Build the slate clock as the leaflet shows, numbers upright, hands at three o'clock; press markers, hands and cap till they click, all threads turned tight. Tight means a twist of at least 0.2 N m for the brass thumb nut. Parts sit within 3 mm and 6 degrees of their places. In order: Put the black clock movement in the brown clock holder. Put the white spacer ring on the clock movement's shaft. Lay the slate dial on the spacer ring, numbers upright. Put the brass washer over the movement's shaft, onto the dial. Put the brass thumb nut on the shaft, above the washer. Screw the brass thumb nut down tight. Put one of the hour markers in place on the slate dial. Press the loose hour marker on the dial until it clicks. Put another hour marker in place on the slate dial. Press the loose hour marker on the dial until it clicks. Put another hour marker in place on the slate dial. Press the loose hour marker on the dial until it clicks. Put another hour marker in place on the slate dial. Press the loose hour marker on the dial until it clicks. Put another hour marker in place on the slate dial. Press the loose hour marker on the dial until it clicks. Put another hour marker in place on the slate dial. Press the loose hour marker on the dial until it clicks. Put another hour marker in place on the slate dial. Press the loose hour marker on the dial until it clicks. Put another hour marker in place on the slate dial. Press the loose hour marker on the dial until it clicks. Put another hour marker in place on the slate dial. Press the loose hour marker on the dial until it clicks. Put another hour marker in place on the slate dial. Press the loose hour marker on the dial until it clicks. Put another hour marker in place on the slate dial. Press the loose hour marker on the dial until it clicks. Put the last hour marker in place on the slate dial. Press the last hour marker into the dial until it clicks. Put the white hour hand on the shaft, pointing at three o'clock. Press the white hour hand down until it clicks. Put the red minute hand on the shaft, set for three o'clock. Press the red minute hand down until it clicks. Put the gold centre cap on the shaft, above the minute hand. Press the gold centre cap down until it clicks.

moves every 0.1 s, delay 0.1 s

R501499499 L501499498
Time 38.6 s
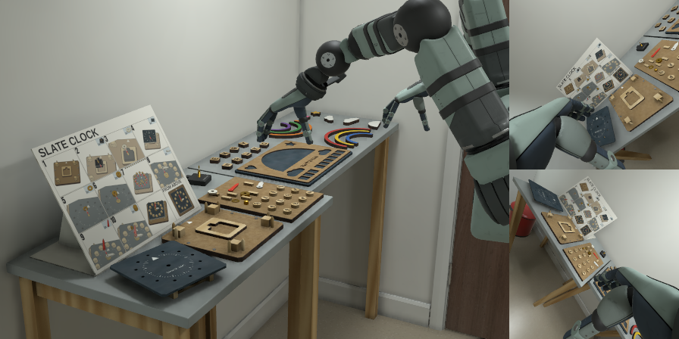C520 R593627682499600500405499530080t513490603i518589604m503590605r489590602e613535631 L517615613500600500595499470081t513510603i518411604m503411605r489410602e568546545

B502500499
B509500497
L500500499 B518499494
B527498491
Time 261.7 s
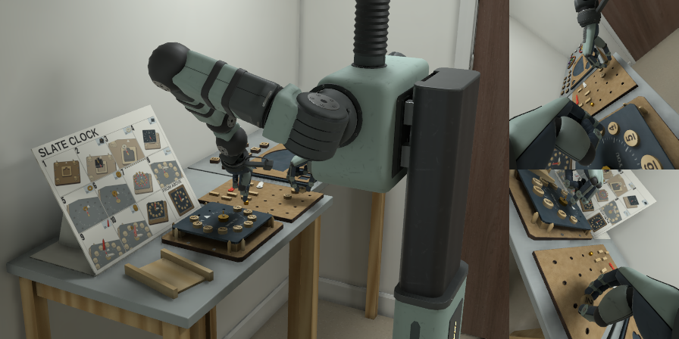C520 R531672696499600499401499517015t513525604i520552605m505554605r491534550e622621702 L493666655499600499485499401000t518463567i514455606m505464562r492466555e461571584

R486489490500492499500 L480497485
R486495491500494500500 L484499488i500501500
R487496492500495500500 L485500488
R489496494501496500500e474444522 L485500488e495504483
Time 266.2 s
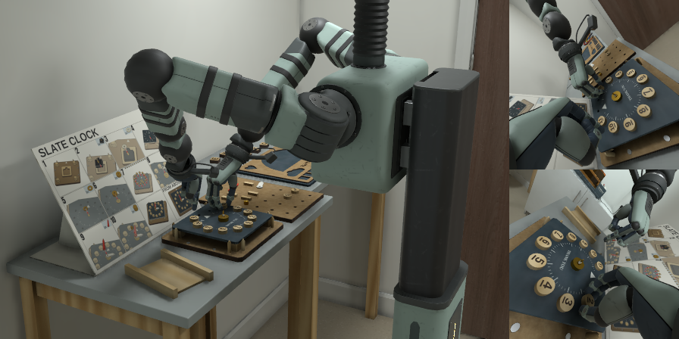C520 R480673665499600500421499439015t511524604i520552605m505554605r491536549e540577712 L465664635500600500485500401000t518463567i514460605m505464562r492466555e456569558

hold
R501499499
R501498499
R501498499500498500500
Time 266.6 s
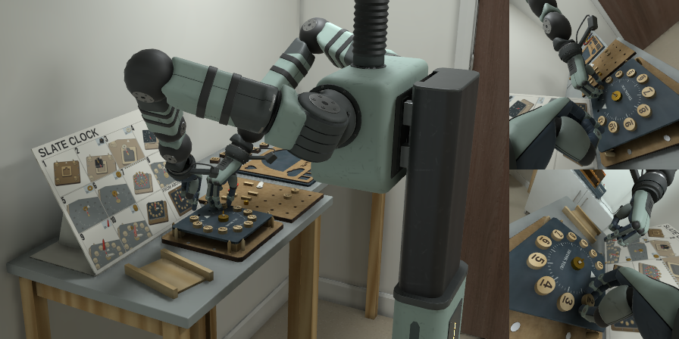C520 R480674665499600500421499439015t512524604i520552605m505553605r491536549e540577712 L465664635500600500485500401000t518463567i514460605m505464562r492466555e456569558

R502499499500496500500
R502501500
R501503500500499500500
R501503499
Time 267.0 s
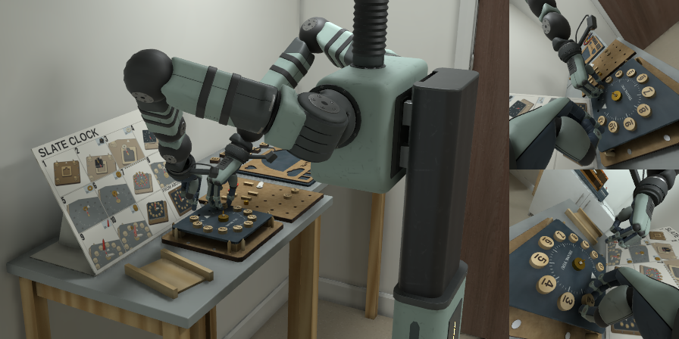C520 R480673665499600500423499436016t512525604i520552605m505554605r491536549e540577712 L465664635500600500485500401000t518463567i514460605m505464562r492466555e456569558

hold
R501501499
Rt502507499i500498500
hold
R501498499
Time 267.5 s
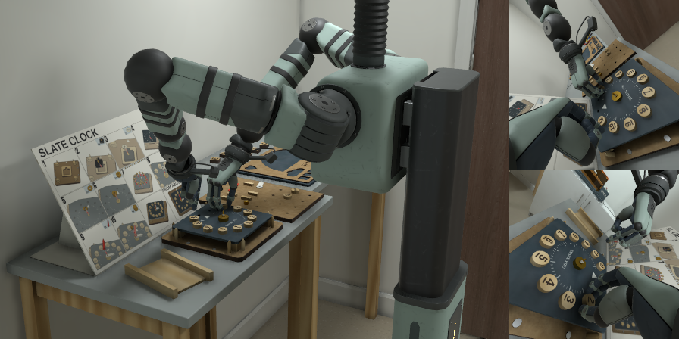C520 R480674665499600500423499436016t512524604i520552605m505554605r491536549e540577712 L465664635500600500485500401000t518463567i514460605m505464562r492466555e456569558

R501496499
hold
R501498499
hold
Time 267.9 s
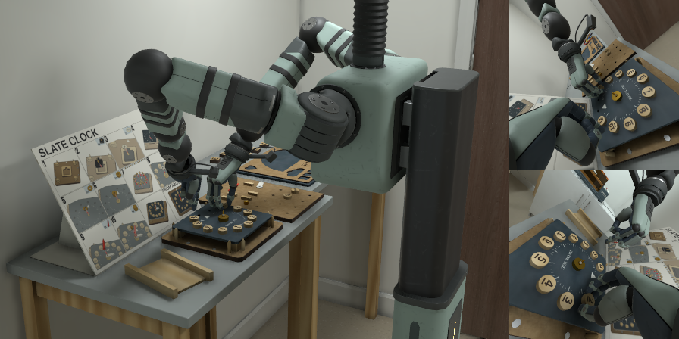C520 R480673665499600500424499436016t513525605i520552605m505554605r491536549e540577712 L465664635500600500485500401000t518463567i514460605m505464562r492466555e456569558

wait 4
R501500500
hold
hold
R501499500
hold
R501499499502501501500
R501500499505502504500
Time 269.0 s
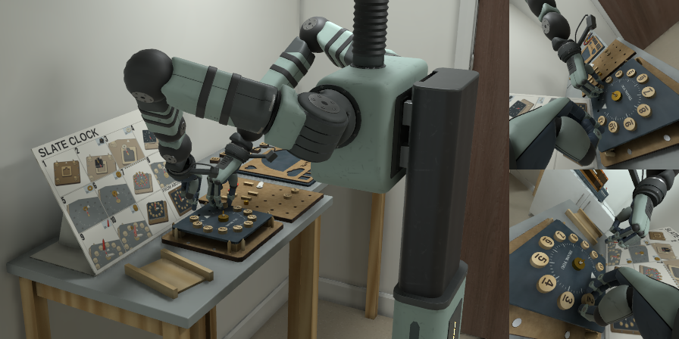C520 R480673665499600500423499436016t513525605i520552605m505554605r491536549e541577712 L465664635500600500485500401000t518463567i514460605m505464562r492466555e456569558

R501501499505502505500
R501501500
R501501500
hold
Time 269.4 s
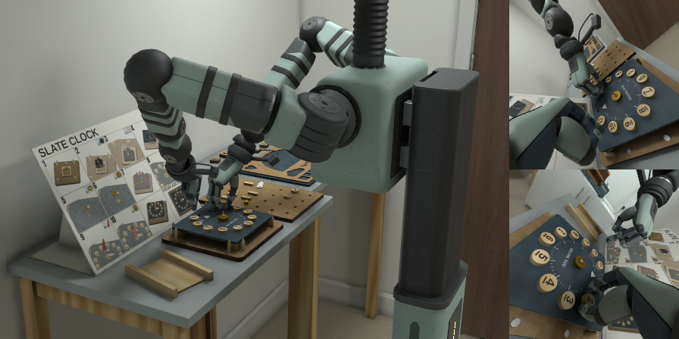C520 R480673666494600506422499437016t513525605i520552605m505554605r491536549e540576712 L465664635500600500485500401000t518463567i514460605m505464562r492466555e456569558

hold
Rt500505498m500498499
Rt500502500i500499500m500499500
Rt500499500i500501500m500501500
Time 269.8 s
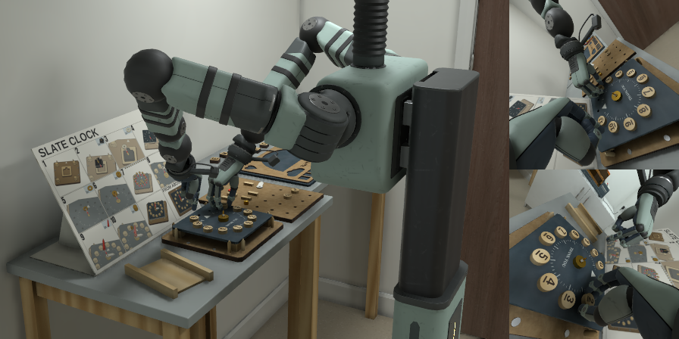C520 R480674666494600506422499438016t513524604i520552605m505554605r491536549e540577712 L465664635500600500485500401000t518463567i514460605m505464562r492466555e456569558

hold
Rt500499500i500501500m500501500
Rt500499500i500502500m500501500
Rt500498500i500502500m500502500
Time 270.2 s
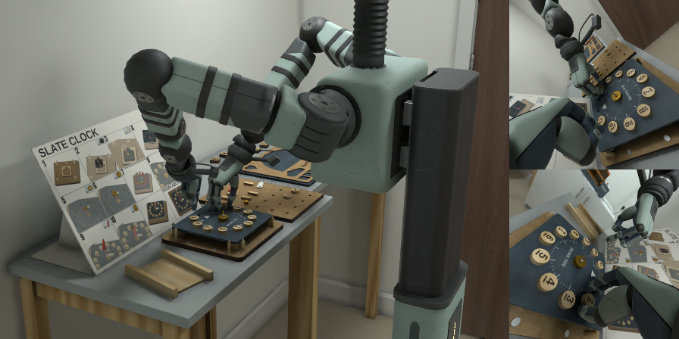C520 R480674666494600506422499438019t513523605i520554606m505555605r491536549e540577712 L465664635500600500485500401000t518463567i514460605m505464562r492466555e456569558

R501500499t500499500
Rm500501500
hold
Rm500499500
Ri500501500
Ri500502500
Rt500499500i500503500m500501500
Rt500497500i500505500m500503500
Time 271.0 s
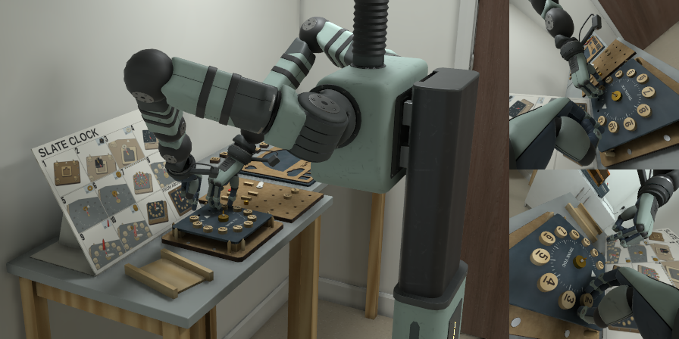C520 R480674666494600505422499438021t513522605i520555605m505556605r491536549e540577712 L465664635500600500485500401000t518463567i514460605m505464562r492466555e456569558

Ri500505500
Rt501497500
Rt501497500
R500496500
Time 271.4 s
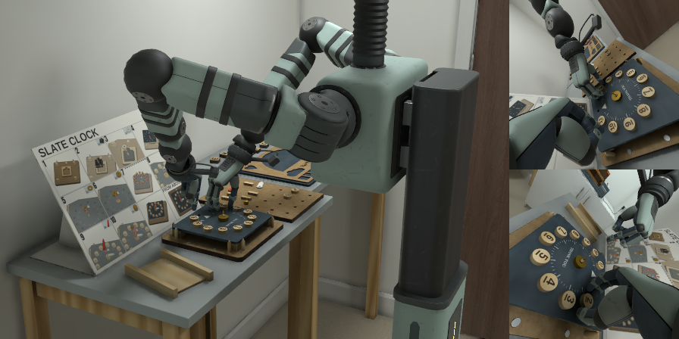C520 R480674665494600505422499438028t513519605i520560605m505559605r491536549e540577712 L465664635500600500485500401000t518463567i514460605m505464562r492466555e456569558

R501491500t500497500i500503500m500502500r500499502 L501500500
R502486500t500499500i500501500r500499504 L505499506
R504483502500502500500t499501500r500499504e508491502 L509499514
R510481509500506500500i500499500r500499504e517490506 L513500521
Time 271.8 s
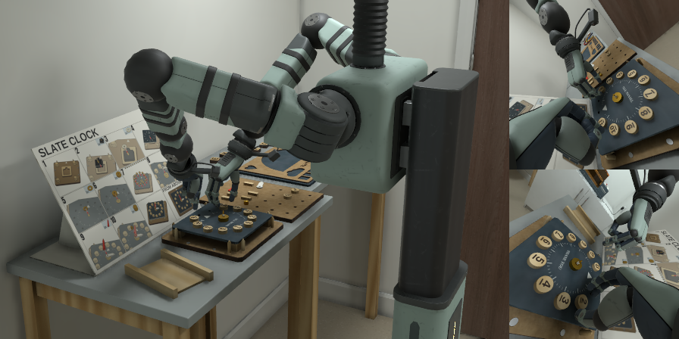C520 R480669666494600506422499438032t513517605i520562605m505560605r491535551e542574712 L466664637500600500485500401000t518463567i514460605m505464562r492466555e456569559

R518483517499510499500i500499500r500499503e527491510 L516500527
R527490525499512499500 L520499534
R535496532499513499500 L523498540501500500500
R538499535499512499500 L522500538
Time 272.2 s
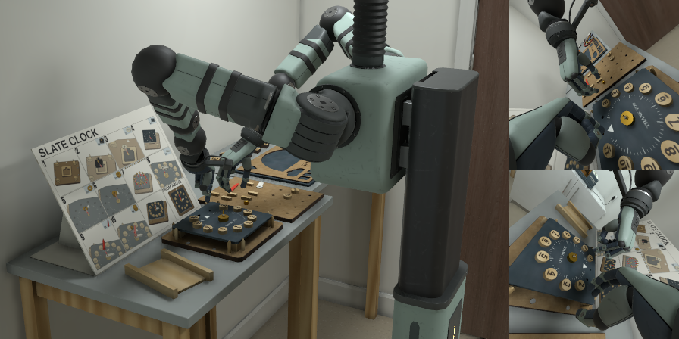C520 R489664675496600505413499451030t512518605i520561605m505561605r491534555e554571717 L473664651500600500485500401000t518463567i514460605m505464562r492466555e457570571

R538499534499512499500 L519501532
R537499533499512500500 L514504524
R536499533499512499500e563521503 L509507515e503512516
R534499531499512499500 L505505507
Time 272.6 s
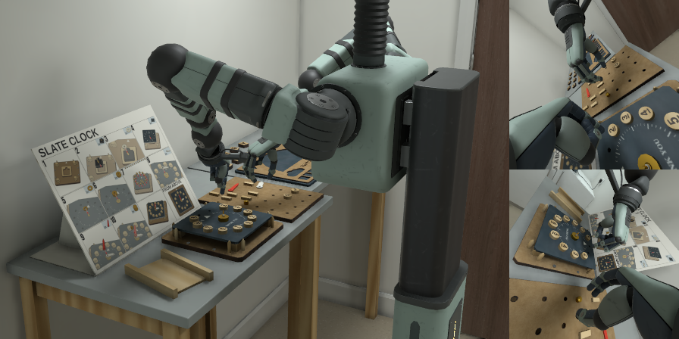C520 R506664691497600504405498468030t512518605i520561605m505561605r491534555e579574722 L481665664500600500485500401000t518463567i514460605m505464562r492466555e461572585

R531499529499511499500
R528501526499509499500
R526502523500508499500e544567479
R525503522500509499500e531555477
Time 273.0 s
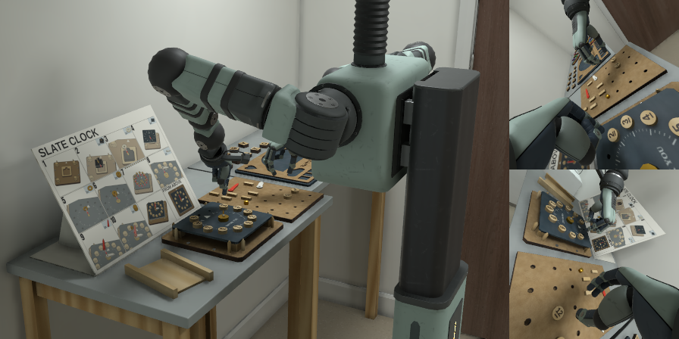C520 R518664704498600502402498483030t512518605i520561605m505561605r491534555e606593718 L481666665500600500485500401000t518463567i514460605m505464562r492466555e461574587

R524511520500510498500e522537479
R518520516499511498500e514521485
R511522509499511499500e508512490
R505520503500510499500e503508495
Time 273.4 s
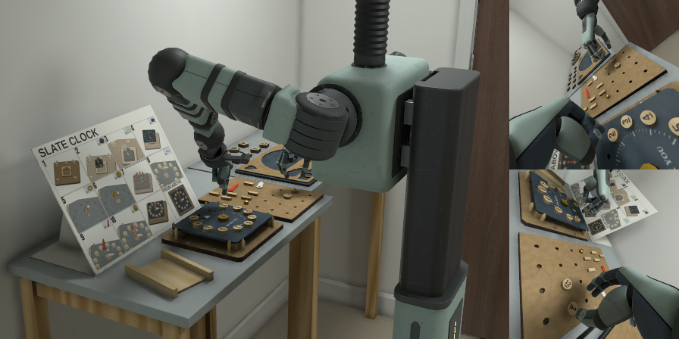C520 R527671712500600500400500498030t512518605i520561605m505561605r491534555e618612709 L481666665500600500485500401000t518463567i514460605m505464562r492466555e461574587

R501513500501506499500e500506498
Re499502500
R501499499500501500500
R501499499
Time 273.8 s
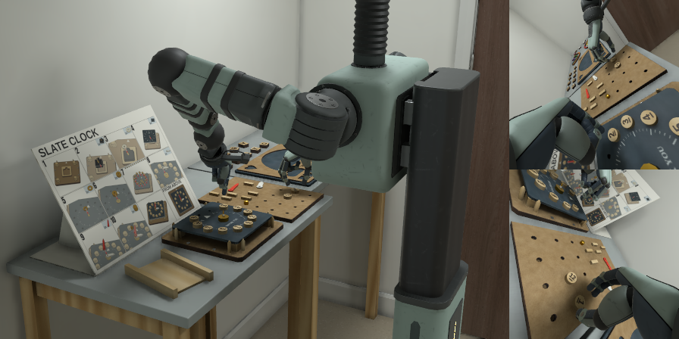C520 R527675712501600500400500506030t512518605i520561605m505561605r491534555e618615707 L481666665500600500485500401000t518463567i514460605m505464562r492466555e461574587

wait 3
L500499498
R500498498
hold
hold
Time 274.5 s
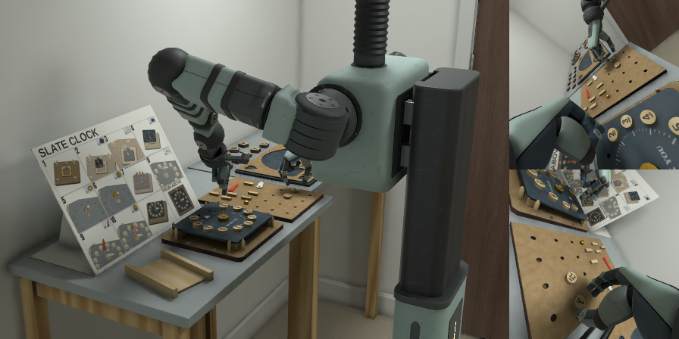C520 R527675712501600500400501506030t512518605i520561605m505561605r491534555e618615707 L481666665500600500485500401000t518463567i514460605m505464562r492466555e461574587

R500506498 L500509499500499499500
R500511498500500501500 L499518499
R500511499 L499518498
R500509499 L500513498
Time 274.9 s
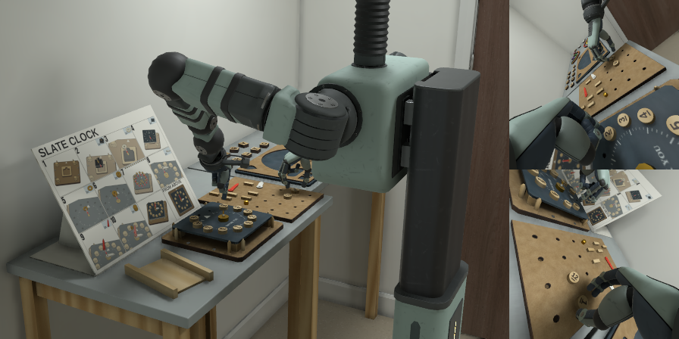C520 R527678712500600500400500506030t512518605i520561605m505561605r491534555e618616707 L481670665501600500486500401000t518463567i514460605m505464562r492466555e461577588

R500506499 L501511499
R501503499 L501511498
R500501499 L500511496i499497501
R500501499
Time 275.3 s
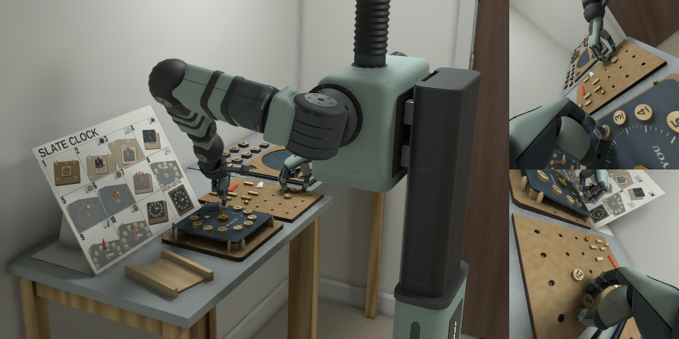C520 R527681712500600500400500506030t512518605i520561605m505561605r491534555e618617707 L481673666500600501486501401000t518463567i515463603m505464562r492466555e461580589

hold
Rt500502500i500499500m500499500 Li499495502
Rt500505500i500495500m500495500 Li499494502
hold
Rt500506500i500495500m500495500 Li499493502
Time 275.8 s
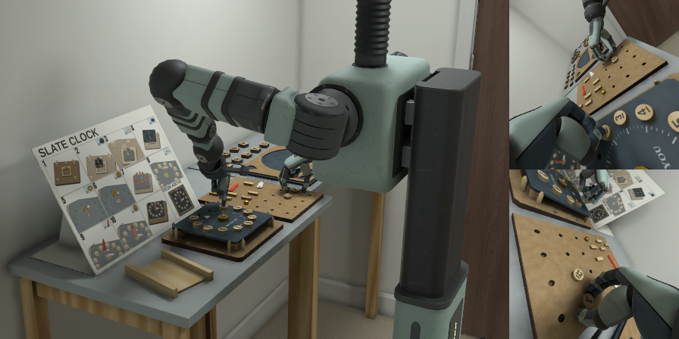C520 R527681712500600500400500506028t512518605i520559605m505559605r491534555e618617707 L481673666501600502486502401000t518463567i515464603m505464562r492466555e461580589

Rt500507499i500495500m500495500 Li499494502
Ri500495500
Rt501503499i499500500m500499500 Li499493502
Rt501505499i499499499m500499499r500500499
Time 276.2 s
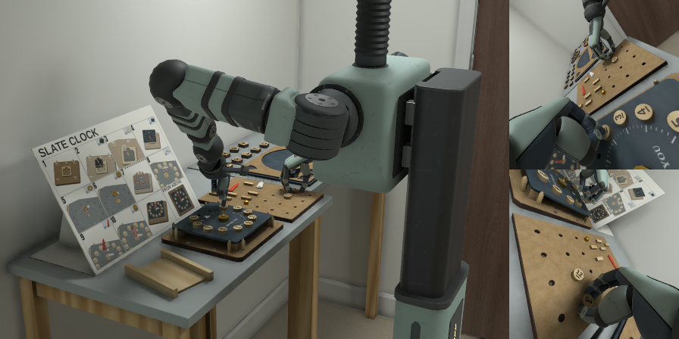C520 R527681712500600500400500506018t512523605i520553605m505554605r491534555e618617707 L481674666501600502486502401000t518463567i515464603m505464562r492466555e461580589

R500500499t501506499m500499499r500500497 L501509495i499492503
R500497499t501507499i500498499m500497499 L501502495i498491503
R500492499t500506499 L501495495
R501485499500498500500i500497500r500500498 L500487496i498490503
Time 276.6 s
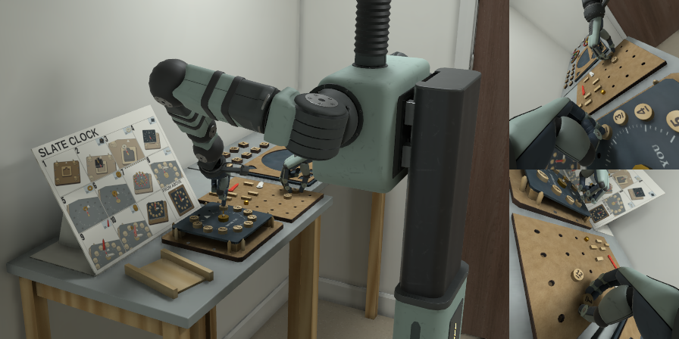C520 R527680712500600500400500506016t513524604i519553605m505554605r491534553e618616707 L481673666501600501486501401000t518463567i515461604m505464562r492466555e461580589

R500479498501496500500r500500498 L498479495i499496501
R496470494501493500500 L493479487i501503499
R491465490500489500500 L487482479i501505499
R483474484500489500500r500501499 L482489475i501504499e492493474
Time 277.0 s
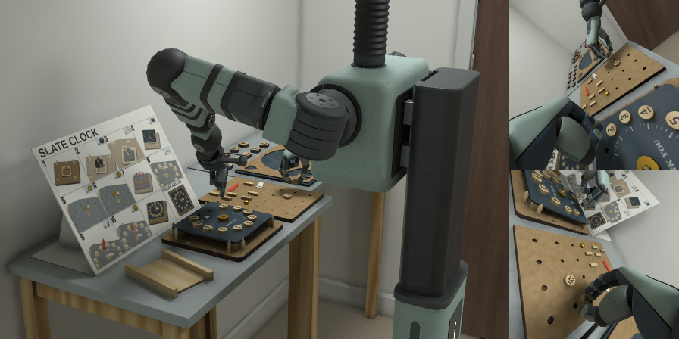C520 R526672711500600501400500500016t512524604i520553605m505554605r491534550e617612709 L479666663500600500486500401000t518463567i514456606m505464562r492466555e461574585

R477487480500491500500 L481496475
R476493479500492500500 L481500474
R474496477500491500500e448428520 L478500470
R470499472500489500500e433443512 L476499466
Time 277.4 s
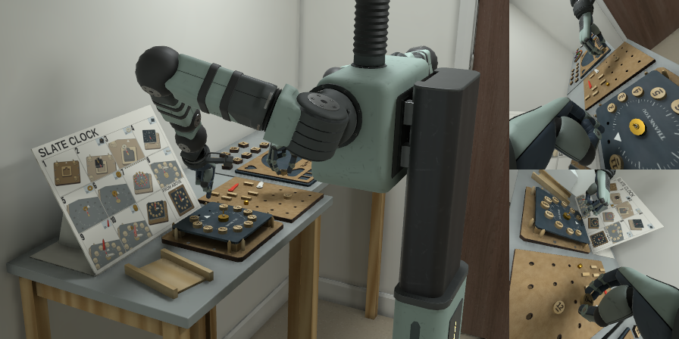C520 R517664704500600501401500485016t512524604i520553605m505554605r491535550e605591719 L471664652501600500486500401000t518463567i515459605m505464562r492466555e457571573

R464500466499487501500e430462506 L476499466
R461500465499487501500e433478500 L478500469
R461500465499487501500e436487495 L482500474
R462500466500487501500e441492491 L486500479
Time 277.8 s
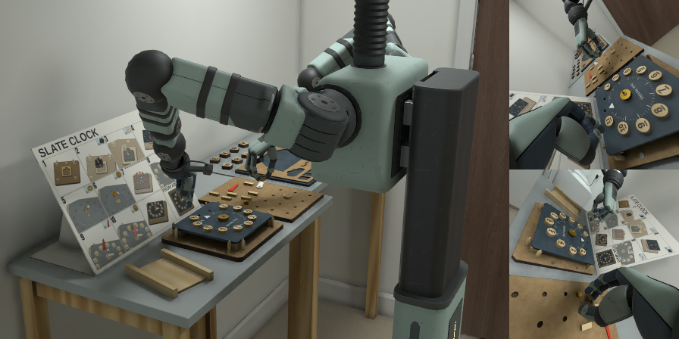C520 R502664690500600500406500467016t512524604i520553605m505554605r491535550e576572721 L461664638501600500486500401000t518463567i515460605m505464562r492466555e456570559

R462499466500487501500e446496488 L491499487
R462499465500487500500 L497499495
R463500466500487500500
R465502469500487501500
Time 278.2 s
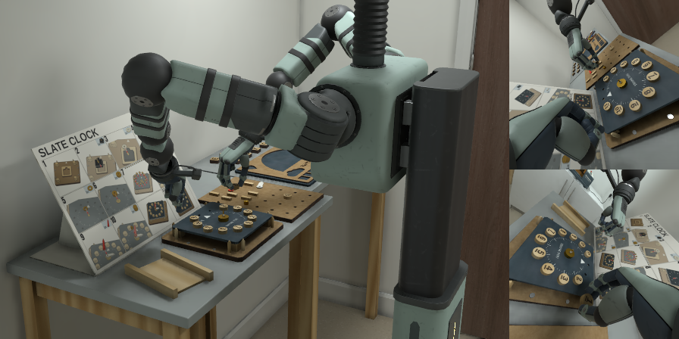C520 R485664675500600500414500449016t512524604i520553605m505554605r491535550e551570715 L456664633501600500486500401000t518463567i515460605m505464562r492466555e456570554

R473507475499487501500
R483513483499487501500
R491514491500489501500
R498512497500491500500
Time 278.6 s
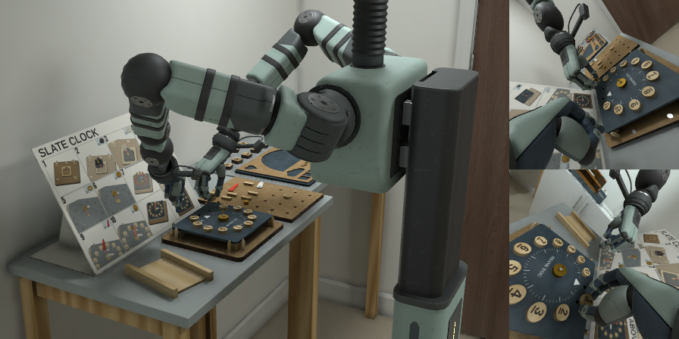C520 R472667663500600500426500432016t512524604i520553605m505554605r491535550e536573708 L456664632501600500486500401000t518463567i515460605m505464562r492466555e456570554

R501508500500495500500
R501503500500498501500
hold
hold
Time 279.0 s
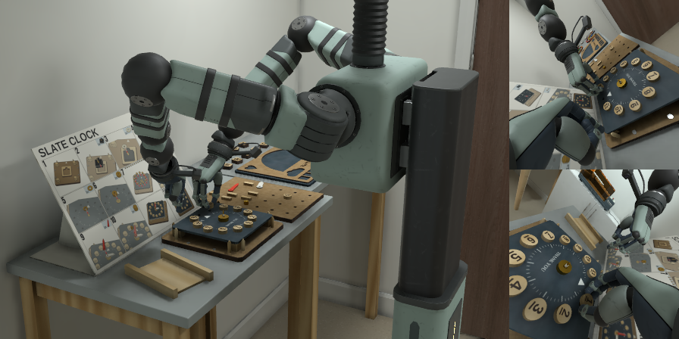C520 R471671663500600500433499426016t512524604i520553605m505554605r491535550e533575707 L456664633501600500486500401000t518463567i515460605m505464562r492466555e456570554

hold
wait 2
R502500501 L501500500
hold
hold
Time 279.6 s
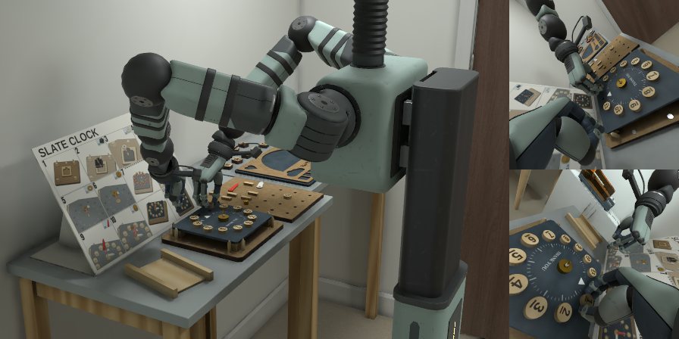C520 R471671663499600500433499426016t512524604i520553605m505554605r491535550e533575707 L456664633501600500486500401000t518463567i515460605m505464562r492466555e456570554

R501502499500499500500 L501499500
R501504499500498500500
R501504499
R501504500
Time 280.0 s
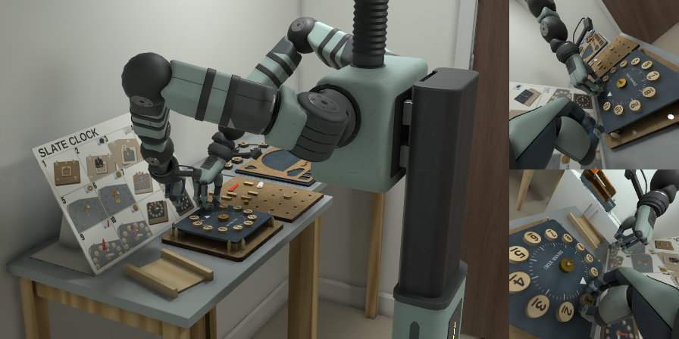C520 R472672663499600500434499425016t512524604i520553605m505554605r491535550e533576707 L456664633501600500486500401000t518463567i515460605m505464562r492466555e456570554

hold
R501501500
hold
hold
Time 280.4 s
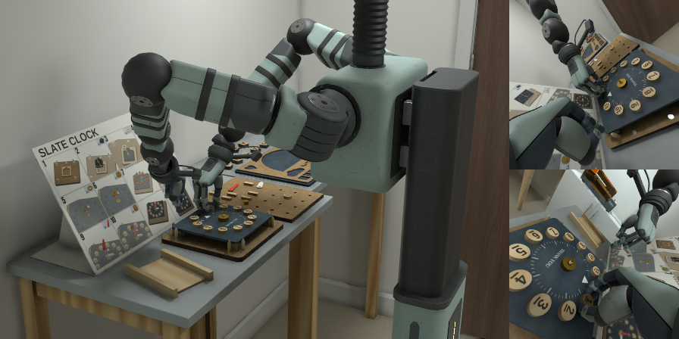C520 R472674663499600500434499425016t512524604i520553605m505554605r491535550e532577707 L456664633501600500486500401000t518463567i515460605m505464562r492466555e456570554

R501500499t499505498i500498499r500501499
R501501499t499504499m500498499
R501502500t500501500i500499500m500499500r501500500
R501501500t501500500i500501500m500501500r500499501
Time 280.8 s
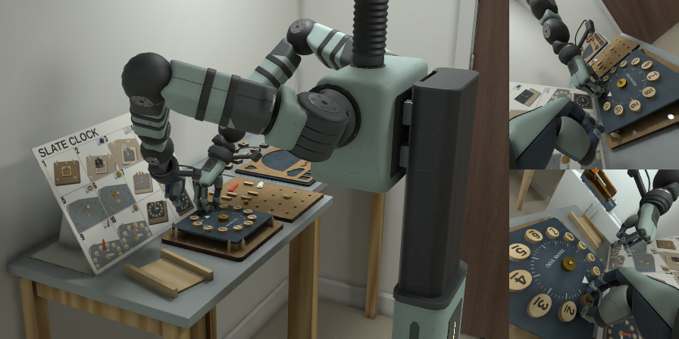C520 R472674663499600500434499425016t512524604i520552605m505553605r491536549e532577707 L456664633501600500486500401000t518463567i515460605m505464562r492466555e456570554

Rt501500500
Rt501499500i500502500m500501500
Rt501498500m500501500
Rt500496500i500503500m500503500
Rt500495500i500503500m500504500
Rt500495500i500503500
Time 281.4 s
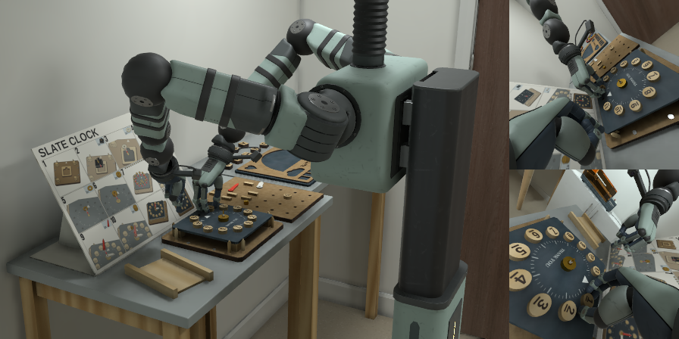C520 R471674663499600500434499425021t512522604i520555605m505556605r491534550e532577707 L456664633501600500486500401000t518463567i515460605m505464562r492466555e456570554

Ri500503500
R501500500t501497500
R501496500t501497501
R501492500t501496501i499504501m500504501r500500501 L502499501
